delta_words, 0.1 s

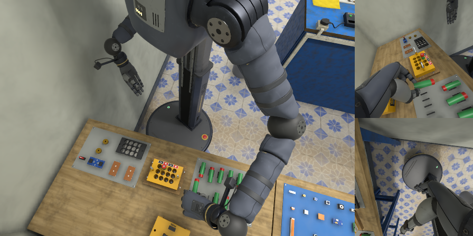R -200 776 526, 62 37 -70, -21 93 31, 96, tips 15 -12 123, 21 106 124, 4 106 125, -13 107 122, -28 104 102. L 55 743 52, 9 96 26, 97 -2 -25, 4, tips 15 -33 124, 15 -61 125, 7 -44 65, -10 -41 58, -21 -41 53. Base. Camera 847, -1 90 44, 100 1 0

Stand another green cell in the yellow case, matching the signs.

R right 0 L left 22 up 27 away 18 tipnear 14 ccw 1 tipleft 3 close 4t502484495i503516495m500499498r500499499l500500499 B500500500
